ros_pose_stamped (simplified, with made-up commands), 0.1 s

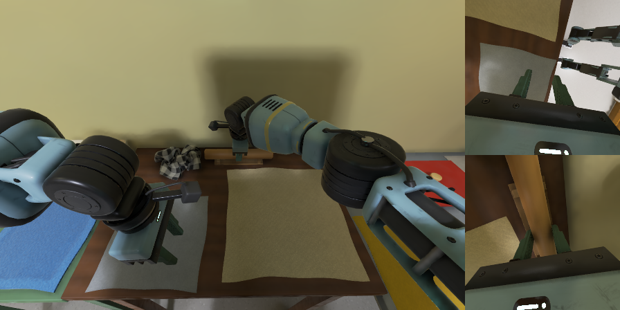R 685 -23 855, 25 1 -97, 97 1 25, 37. L 322 113 963, -1 -20 -98, -100 2 1, 43. Base. Head 0 45. Camera 186 0 1337, 71 0 -70, 0 -100 0
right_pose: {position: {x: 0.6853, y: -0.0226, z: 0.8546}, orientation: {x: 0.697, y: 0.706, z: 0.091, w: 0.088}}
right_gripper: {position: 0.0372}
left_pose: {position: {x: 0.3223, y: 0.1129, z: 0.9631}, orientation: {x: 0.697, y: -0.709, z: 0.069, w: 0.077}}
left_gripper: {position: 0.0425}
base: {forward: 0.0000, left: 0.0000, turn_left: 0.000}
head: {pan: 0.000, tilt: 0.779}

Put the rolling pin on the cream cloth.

right_pose: {position: {x: 0.6843, y: -0.0226, z: 0.8636}, orientation: {x: 0.698, y: 0.705, z: 0.091, w: 0.088}}
right_gripper: {position: 0.0314}
base: {forward: -0.0001, left: -0.0002, turn_left: 0.000}
